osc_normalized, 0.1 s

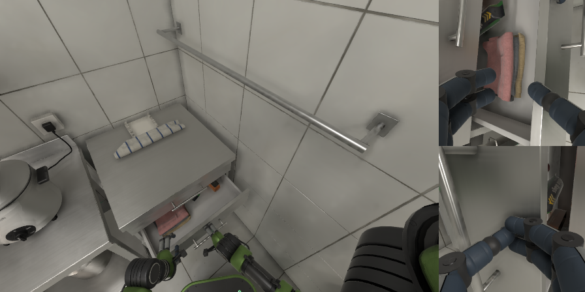R 398 5 73, 74 41 -53, 46 26 85, 0, tips 0 -6 144, 12 2 145, -12 3 145. L 328 150 173, 74 -8 -67, -65 -37 -67, 32, tips 0 25 145, 12 -24 146, -12 -24 146. Base. Head -8 48. Camera 108 -11 995, 66 -9 -74, -14 -99 0

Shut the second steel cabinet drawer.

[0.061, 0.037, 0.000, 0.000, 0.000, 0.000, 1.00, 0.000, 0.000, 0.000, 0.000, 0.000, 0.000, 0.000, 0.000, 0.000, 0.002, 0.002, -0.001, 0.000, 0.000, 0.000, 0.49, 0.000, 0.000, 0.000, 0.000, 0.000, 0.000, 0.000, 0.000, 0.000, 0.000, 0.000, 0.000, 0.000, 0.000]
